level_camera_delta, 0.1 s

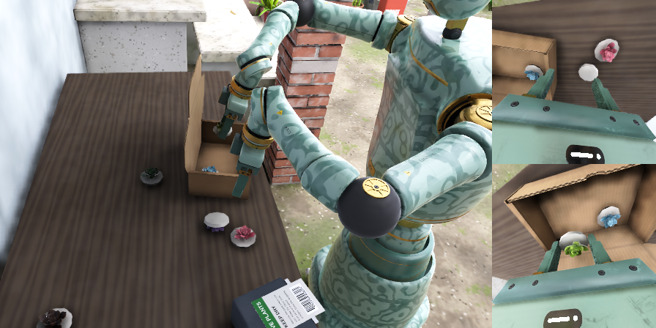R -12 613 883, -31 95 1, -4 -1 -100, 52. L 35 602 663, -21 98 2, -13 -1 -99, 72. Base. Camera 721, 5 64 77, 100 -8 0

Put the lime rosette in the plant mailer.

R488541498500499500499 L521515449499509500500 B500500500
